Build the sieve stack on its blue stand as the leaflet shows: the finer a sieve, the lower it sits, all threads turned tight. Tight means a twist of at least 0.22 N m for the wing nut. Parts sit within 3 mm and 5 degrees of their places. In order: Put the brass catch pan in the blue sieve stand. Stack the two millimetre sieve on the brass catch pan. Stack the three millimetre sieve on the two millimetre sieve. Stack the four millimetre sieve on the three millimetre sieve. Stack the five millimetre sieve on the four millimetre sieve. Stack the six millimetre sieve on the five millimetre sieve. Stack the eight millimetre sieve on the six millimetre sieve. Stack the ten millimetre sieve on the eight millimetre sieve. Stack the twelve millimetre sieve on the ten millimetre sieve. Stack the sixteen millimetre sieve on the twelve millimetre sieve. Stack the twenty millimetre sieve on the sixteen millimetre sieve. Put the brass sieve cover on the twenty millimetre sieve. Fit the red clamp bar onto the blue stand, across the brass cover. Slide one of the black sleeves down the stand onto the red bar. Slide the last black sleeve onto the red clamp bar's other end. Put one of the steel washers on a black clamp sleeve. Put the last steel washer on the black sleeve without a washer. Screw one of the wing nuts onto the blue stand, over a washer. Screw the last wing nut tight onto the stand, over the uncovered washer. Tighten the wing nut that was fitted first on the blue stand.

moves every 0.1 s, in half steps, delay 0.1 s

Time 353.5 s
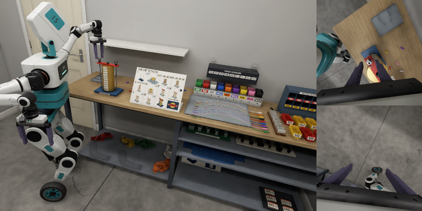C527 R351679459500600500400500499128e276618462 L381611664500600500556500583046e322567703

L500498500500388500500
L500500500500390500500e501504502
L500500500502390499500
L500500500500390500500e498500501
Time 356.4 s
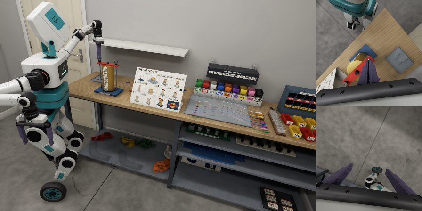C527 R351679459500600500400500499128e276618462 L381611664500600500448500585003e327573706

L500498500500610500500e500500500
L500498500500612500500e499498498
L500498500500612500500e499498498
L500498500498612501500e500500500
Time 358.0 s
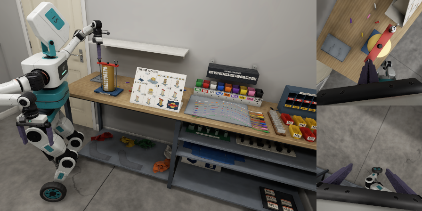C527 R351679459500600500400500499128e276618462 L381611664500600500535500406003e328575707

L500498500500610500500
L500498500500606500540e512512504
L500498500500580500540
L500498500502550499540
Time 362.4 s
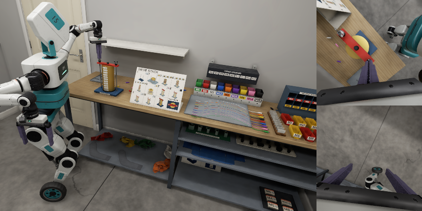C527 R351679459500600500400500499128e276618462 L381611664500600500422500438003e320565702

L500500500
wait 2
L500500500500546500500
L498500501500592500500
L498500501500610500500e513518513
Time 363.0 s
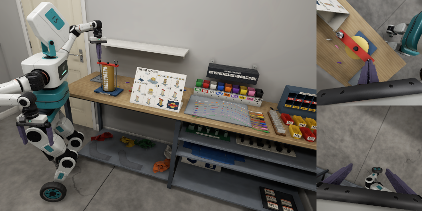C527 R351679459500600500400500499128e276618462 L381611664500600500414500449003e320566702

L500500500500610500500
L500500500500610500500
L500500500500612500500
L500500500500612500500e513516508
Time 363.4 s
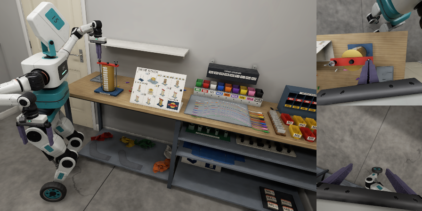C527 R351679459500600500400500499128e276618462 L381611664500600500404500529003e324570705

L500500500500610500500
L500500500498610501500
L500500500498612501500e513516506
L500500500500612500500e502502499
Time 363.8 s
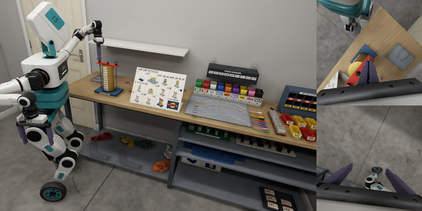C527 R351679459500600500400500499128e276618462 L381611664500600500457500590003e327574707

L500500500500610500500
L500500500500610500500e502500499
L500500500498610501500e500498500
L500500500500610500500e499496498
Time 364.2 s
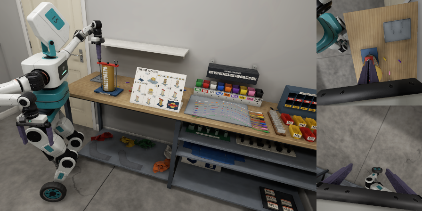C527 R351679459500600500400500499128e276618462 L381611664500600500538500593003e328575707

L500500500500612500500e502500499
L500498500500612500500e501498497
L500498500500612500500e502500499
L500498500500610500500e500498500
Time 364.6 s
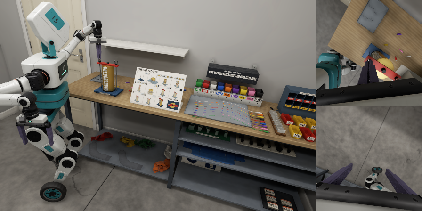C527 R351679459500600500400500499128e276618462 L381611664500600500597500524003e328575707

L500498500500610500500e502498499
L500498500500612500500e503502501
L500498500500612500500e502500499
L500498500500610500500e502500499
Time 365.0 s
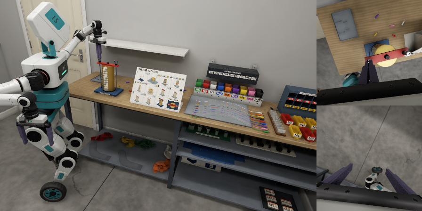C527 R351679459500600500400500499128e276618462 L381611664500600500588500453003e328576707

L500498500500610500500e499498498
L500498500500612500500e502498499
L500498500500612500500e499496498
L500498500500610500500
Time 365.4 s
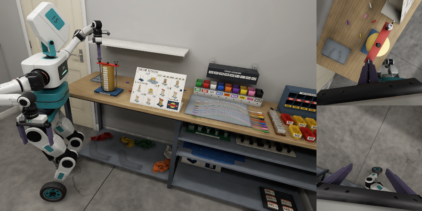C527 R351679459500600500400500499128e276618462 L381611664500600500525500403003e328575707

L500498500500606500540e511510502
L500498500500580500540
L500498500500550500540
L498500501500524500533
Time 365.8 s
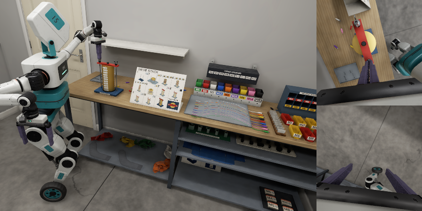C527 R351679459500600500400500499128e276618462 L381611664500600500453500411013e329577708

hold
L500500500
hold
hold
hold
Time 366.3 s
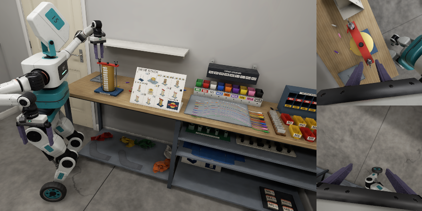C527 R351679459500600500400500499128e276618462 L381611664500600500444500417046e330578708

L500500500500454500500
L500500500500408500500e487484494
L499500498500392500500
L499500498500390500500e486480493
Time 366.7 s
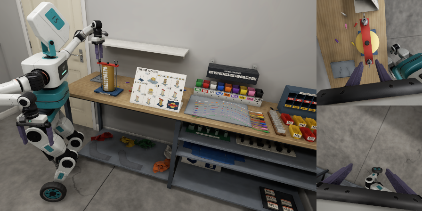C527 R351679459500600500400500499128e276618462 L381611664500600500485500401046e329576708

L500500500500388500500
L500500500500388500500e485480491
L500500500500390500500
L500498500500390500500e485482491
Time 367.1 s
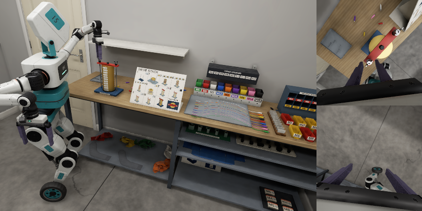C527 R351679459500600500400500499128e276618462 L381611664500600500563500423046e325572706

L500500500500390500500
L500500500500390500500e483480489
L500500500500390500500e491490494
L500500500500390500500
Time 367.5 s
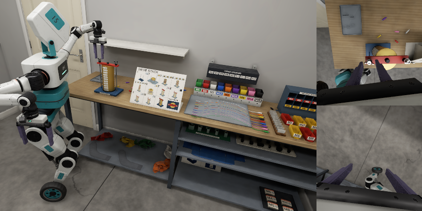C527 R351679459500600500400500499128e276618462 L381611664500600500600500494046e322568704

L501500502500390500500e501502502
L500498500500388500500e502504503
L500500500500388500500
L500502500500390500500e498500501
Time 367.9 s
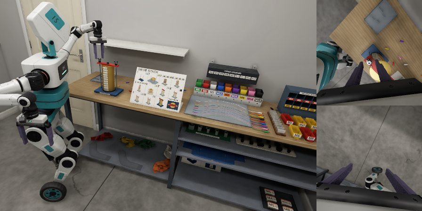C527 R351679459500600500400500499128e276618462 L381611664500600500563500577046e322568704

L500500500502390499500
L498500501500390500500e502504503
L500498500500390500500
L501500502500390500500e503504501
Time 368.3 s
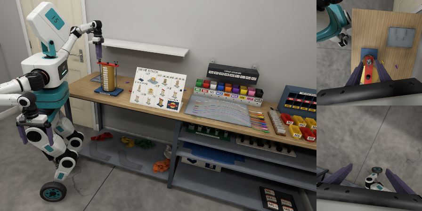C527 R351679459500600500400500499128e276618462 L381611664500600500496500600046e322568704

L500500500500388500500
L500500500500388500500e500500500
L500500500500390500500e504502502
L500502500500390500500e501502502
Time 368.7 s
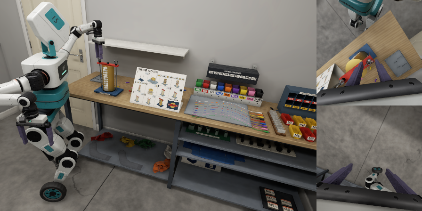C527 R351679459500600500400500499128e276618462 L381611664500600500423500564046e322568704

L500500500500390500500e503502501
L499498498501390502500
L500500500501388502500
L500500500500394500460e496498498
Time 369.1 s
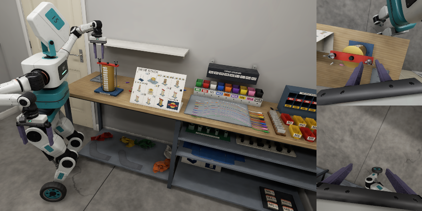C527 R351679459500600500400500499128e276618462 L381611664500600500401500487046e322568704

L500502500500420500460
L500504500500450500460
L500500500500476500460
L500500500500494500477
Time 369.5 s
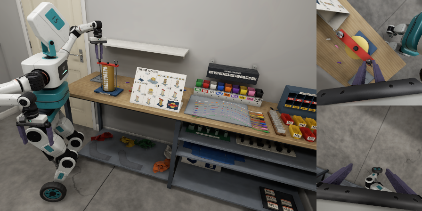C527 R351679459500600500400500499128e276619462 L381612664500600500421500439013e321567703

L500500500500500500500
hold
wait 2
L500500500500546500500
L500500500500592500500
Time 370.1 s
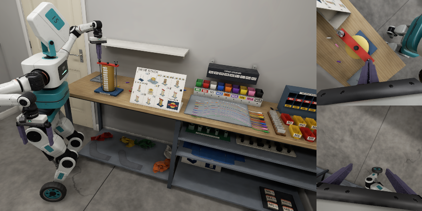C527 R351679459500600500400500499128e276619462 L381611664500600500421500438003e321567703

L500500500500610500500
L500500500500610500500
L500500500500610500500e513514508
L500500500500610500500
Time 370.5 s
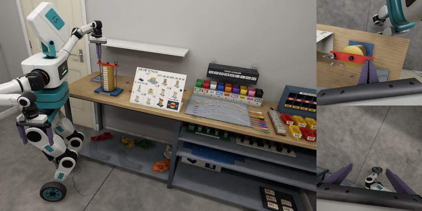C527 R351679459500600500400500499128e276619462 L381612664500600500400500509003e324571705

L500500500500612500500
L500500500500612500500
L500500500500610500500e508510504
L500500500500610500500e497500499
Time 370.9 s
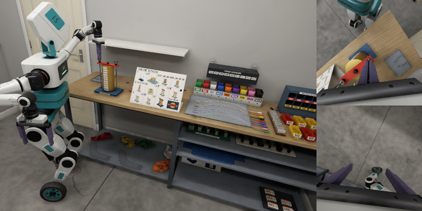C527 R351679459500600500400500499128e276618462 L381612664500600500448500585003e328575707

L500500500500612500500
L500500500500612500500e500500500
L500498500498610501500
L500498500500610500500e497496499
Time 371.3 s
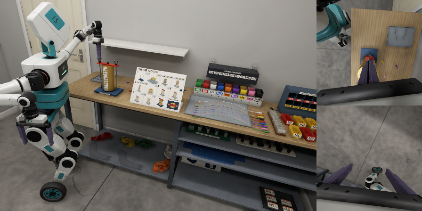C527 R351679459500600500400500499128e276618462 L381612664500600500518500598003e328575707

L500498500500610500500e499496498
L500498500500610500500e496496498
L500498500500612500500e502500499
L500498500500612500500e499498498
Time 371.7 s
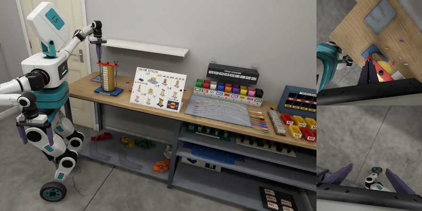C527 R351679459500600500400500499128e276618462 L381612664500600500585500553003e328575707

L500498500500612500500e502500499
L500498500500610500500e502500499
L500498500500610500500e503500501
L500498500500612500500e500498500
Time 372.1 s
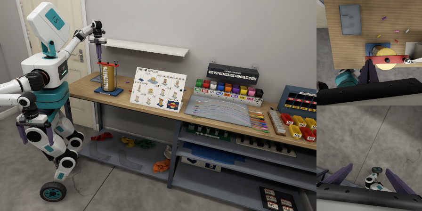C527 R351679459500600500400500499128e276618462 L381612664500600500593500463003e328576707

L500498500500612500500e500498500
L500498500500612500500e499498498
L500498500500612500500e499500498
L500498500500610500500
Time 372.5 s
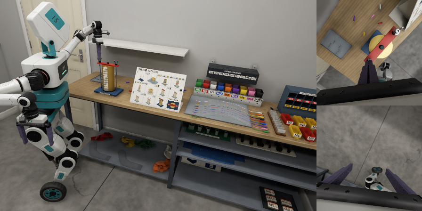C527 R351679459500600500400500499128e276618462 L381612664500600500535500406003e328575707

L500498500500610500500e512512504
L500498500500606500540
L500498500500582500540
L500498500500552500540
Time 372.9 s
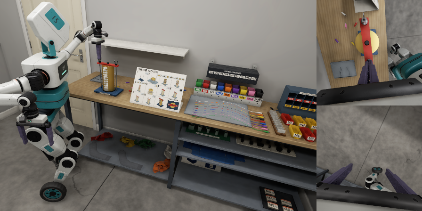C527 R351679459500600500400500499128e276618462 L381612664500600500459500409003e331579708

L500498500500524500540
L500498500500508500540
hold
hold
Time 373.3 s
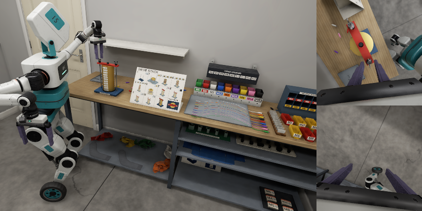C527 R351679459500600500400500499128e276618462 L381611664500600500444500417046e331579708

hold
hold
L500500500500456500500e491488497
L500500500500414500500
L500500500500400500500
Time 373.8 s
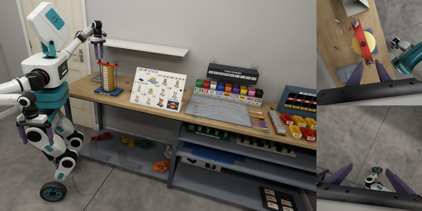C527 R351679459500600500400500499128e276618462 L381611664500600500473500404046e330577708

L500500500500398500500e487484494
L500500500500398500500
L499498498500398500500e486482493
L500500500500398500500
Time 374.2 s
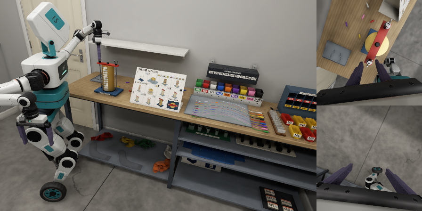C527 R351679459500600500400500499128e276618462 L381611664500600500547500412046e327574707

L500500500500398500500e486482493
L500500500500398500500
L500500500500398500500
L500500500500398500500e485482491
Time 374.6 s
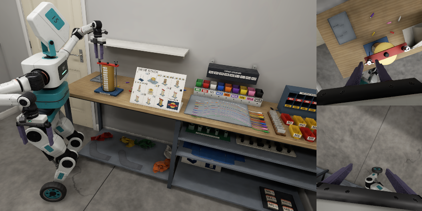C527 R351679459500600500400500499128e276618462 L381611664500600500592500460046e325571706

L500500500500398500500
L500500500500398500500e492492496
L500500500500402500460
L500502500500426500460
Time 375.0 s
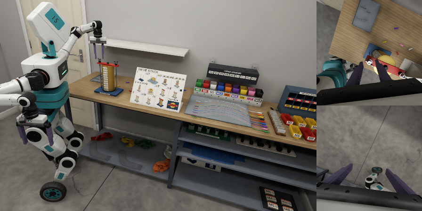C527 R351679459500600500400500499128e276618462 L381612664500600500590501543046e322568704

L500502500502452499460e498502501
L500500500502476499500
hold
L500500500500500500475
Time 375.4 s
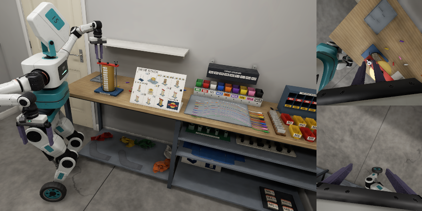C527 R351679459500600500400500499128e276619462 L381612664500600500578500562015e322568704

hold
hold
hold
L500500500498544501500
L500500500498588501500
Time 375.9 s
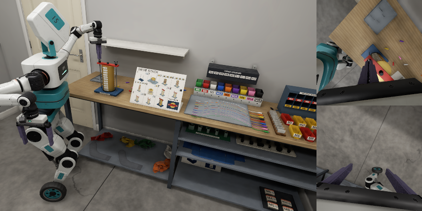C527 R351679459500600500400500499128e276619462 L381612664500600500579500562003e322568704

L500500500500606500500e514518510
L500500500500600500500
L500500500500562500500
L500500500500524500500
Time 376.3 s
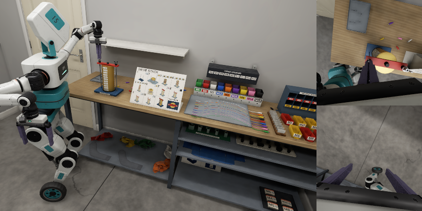C527 R351679459500600500400500499128e276618462 L381612664500600500600500497003e325572706

hold
hold
L500500500500544500500e502504503
L500500500500586500500
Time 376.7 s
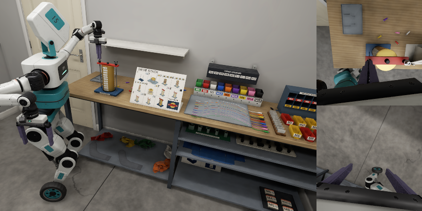C527 R351679459500600500400500499128e276618462 L381612664500600500599500484004e326573706

L500500500500604500500
L500500500498600501500e512514504
L500500500500566500500
L499500498500530500500
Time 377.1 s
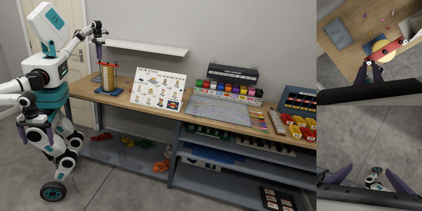C527 R351679459500600500400500499128e276618462 L381612664500600500571500430022e328576707

hold
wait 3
L499500498500508500521
hold
hold
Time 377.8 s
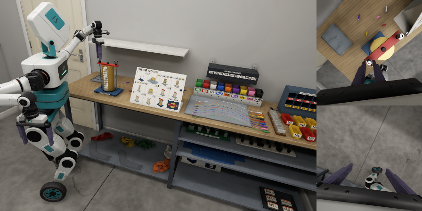C527 R351679459500600500400500499128e276618462 L381612664500600500565500424025e328576707

hold
hold
hold
L503492501
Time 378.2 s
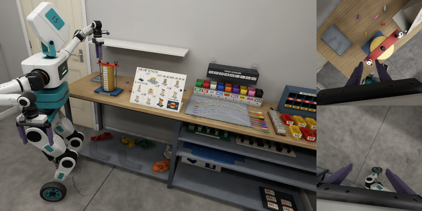C527 R351679459500600500400500499128e276618462 L381612664500600500562500422046e328576707

L503478501
L506474498500480500500
L514482496500444500500
L522494493500418500500e502474482
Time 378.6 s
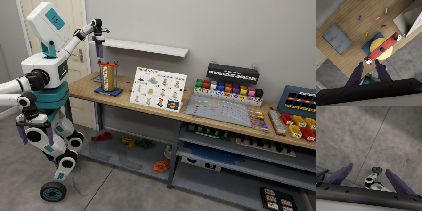C527 R351679459500600500400500499128e276618462 L382608664500600500571500429046e329574706

L526498492500406500500e500472478
L526498492500402500500e503474479
L526500492500400500500e505476478
L526502492502400499500e505476478
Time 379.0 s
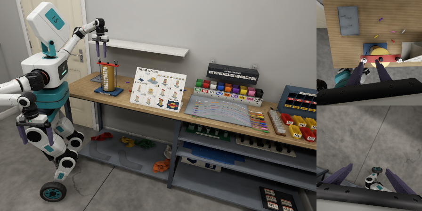C527 R351679459500600500400500499128e276618462 L388607662500600500600500502046e330567700

L526500492502402499500e503478476
L526500492500402500500e505478475
L526500492499400498500e505478475
L526500492501400497500e504476473
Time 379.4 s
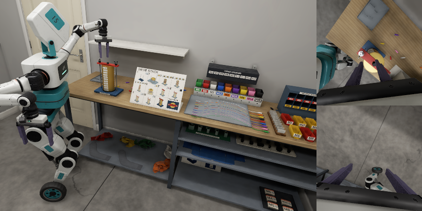C527 R351679459500600500400500499128e276618462 L393607660499600500578501562046e331563696

L526500492502402499500e510482475
L528500491500402500500e517492479
L528500491499402498500e517492479
L526500492500402500500e519496482
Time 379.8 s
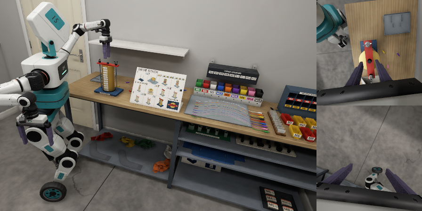C527 R351679459500600500400500499128e276618462 L400607658500600500506500600046e334559690

L526500492500402500500e518496481
L526500492502400499500e521500484
L526500492502400499500
L526500492500402500500e519498482
